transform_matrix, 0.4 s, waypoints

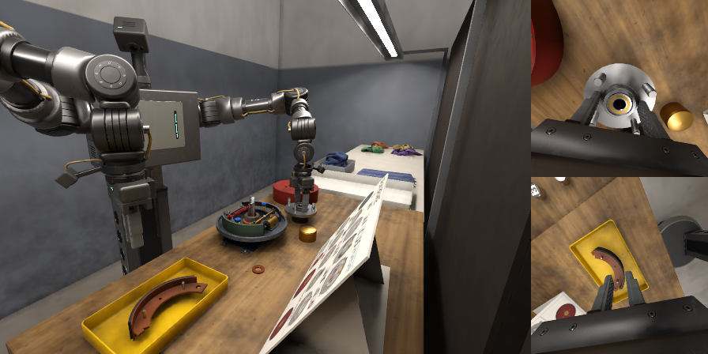R 550 -225 172, 0 0 -100, -100 5 0, 22. L 505 374 62, 0 0 -100, 86 -51 0, 66. Base. Camera 1039 -355 425, -68 68 -27, 70 71 2
right matrix: -0.050 -0.999 -0.001 0.550 -0.999 0.050 0.000 -0.225 0.000 0.001 -1.000 0.172; gripper: 0.022
left matrix: 0.513 0.859 -0.001 0.505 0.859 -0.513 0.003 0.374 0.002 -0.002 -1.000 0.062; gripper: 0.066
base: 0.000 0.000 0.000

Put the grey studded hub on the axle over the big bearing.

right matrix: -0.050 -0.999 -0.002 0.550 -0.999 0.050 0.000 -0.225 0.000 0.002 -1.000 0.172
left matrix: 0.512 0.859 -0.001 0.505 0.859 -0.512 0.002 0.374 0.001 -0.001 -1.000 0.067; gripper: 0.050
